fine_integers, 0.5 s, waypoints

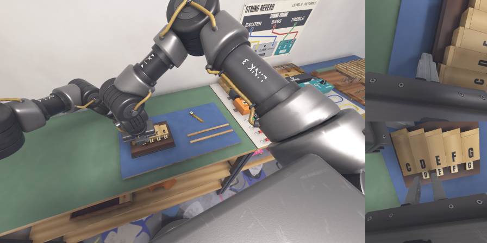R 494 -24 98, 26 -3 -96, -11 -99 0, 23. L 621 -21 46, -5 -47 -88, -100 10 0, 0. Base. Camera 122 -33 603, 59 -27 -76, -42 -91 0
49429,-2400,9770,30937,-1716,4191,2290,62078,-2072,4571,18358,-20272,4630,0,0,0,0

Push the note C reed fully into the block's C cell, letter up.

52396,-9590,11682,28688,-10158,3475,2790,62101,-375,4682,18354,-20272,4635,15,1,0,4
